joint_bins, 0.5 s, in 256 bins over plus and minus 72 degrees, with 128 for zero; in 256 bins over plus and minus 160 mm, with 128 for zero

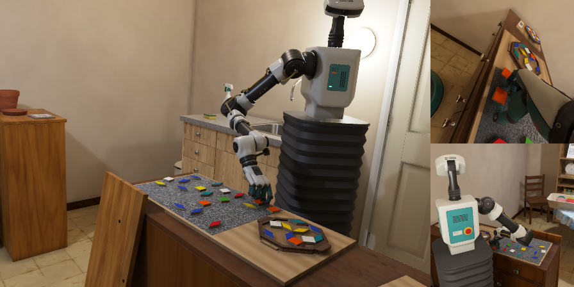R joints -31 43 114 46 -41 -16, 295 -343 20, 0 0 -100, 89 46 0, 27, tips 16 18 106, 16 76 108, 6 44 74, -10 40 66, -21 39 60. Torso joints 447. Base. Camera 1486 -641 496, -97 10 -21, 8 99 7

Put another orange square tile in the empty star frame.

129 125 125 129 128 124 55 128 132 127 128 124 128 128 128 128 128 128 128 128 128 128 128 128 128 128
